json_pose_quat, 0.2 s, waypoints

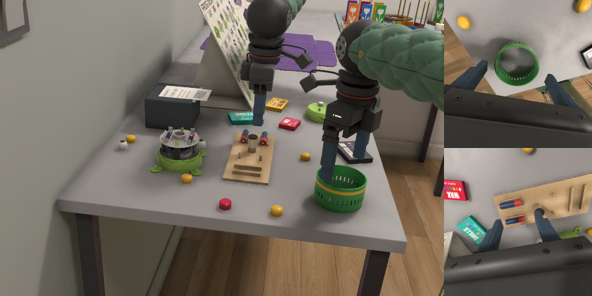R 726 -99 76, 1 0 -100, 19 98 0, 60. L 598 118 77, 0 0 -100, -69 -72 0, 108. Camera 863 858 474, -6 -89 -45, -100 4 4
{"right": {"position": [0.726, -0.099, 0.076], "rotation": [0.006, 0.094, 0.996, 0.001], "gripper": 0.060}, "left": {"position": [0.598, 0.118, 0.077], "rotation": [0.000, 0.927, -0.374, 0.000], "gripper": 0.108}}

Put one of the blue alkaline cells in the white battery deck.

{"right": {"position": [0.709, -0.109, 0.060], "rotation": [0.002, 0.095, 0.995, 0.000]}}
